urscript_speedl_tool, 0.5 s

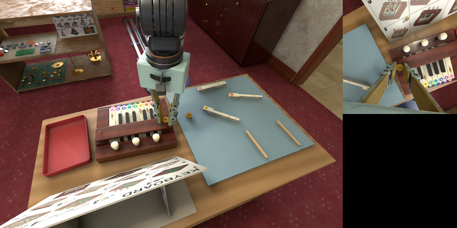R -10 460 351, 1 100 -1, -97 1 23, 26. Camera 1332, 2 78 62, 100 -2 0

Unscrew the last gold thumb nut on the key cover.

speedl(in_tool([0.000, 0.000, 0.000, 0.00, -0.01, 0.07]), a=5)
rq_move(202)
